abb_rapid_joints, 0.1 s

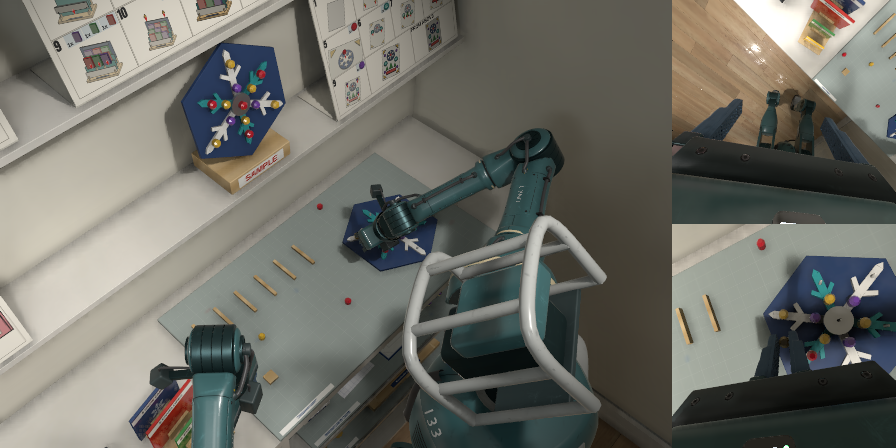R joints 51 100 -85 121 40 -51 87, 347 -514 65, 40 -32 -86, -64 -77 0, 15. L joints 112 32 -77 99 -67 110 -107, 401 115 388, 0 0 -100, 0 -100 0, 110. Torso joints 366. Base. Camera 139 481 1354, 18 -61 -77, -96 -27 -1
T_ROB_R: MoveAbsJ [51.1,99.6,-84.5,121.1,40.2,-50.8,86.9], vmax, fine, tool0;
T_ROB_R: g_MoveTo 14.6;
T_ROB_L: MoveAbsJ [111.7,32.0,-77.3,98.8,-66.7,110.0,-106.8], vmax, fine, tool0;
T_ROB_L: g_MoveTo 110.0;
Set_torso [365.8];
Set_base [0.0,0.0,0.0];

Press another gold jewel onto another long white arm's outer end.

T_ROB_R: MoveAbsJ [51.6,109.7,-92.3,125.6,35.6,-42.3,87.8], vmax, fine, tool0;
T_ROB_R: g_MoveTo 0.0;
T_ROB_L: MoveAbsJ [111.8,32.0,-77.4,98.9,-66.7,110.0,-106.8], vmax, fine, tool0;
